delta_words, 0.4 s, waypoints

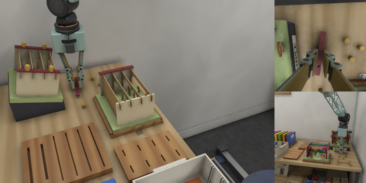R -257 606 891, 0 100 0, 97 0 23, 15. Base. Camera 639, 0 59 81, 100 -1 0

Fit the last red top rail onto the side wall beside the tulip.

R right 12 up 89 near 10 cw 9 close 15 B500500500
